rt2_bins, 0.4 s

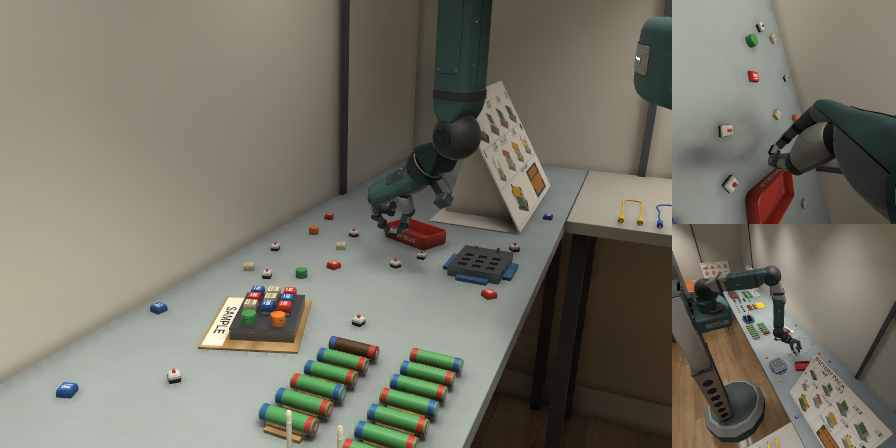R 519 -223 55, 6 -47 -88, 99 13 0, 4, tips 15 32 125, 16 57 126, 6 44 71. Base. Camera 163 833 426, 39 -87 -31, -91 -41 1

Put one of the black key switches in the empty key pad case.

0 50 121 138 130 128 102 255 128 128 128 128 128 128 128 128 128 128 128 128
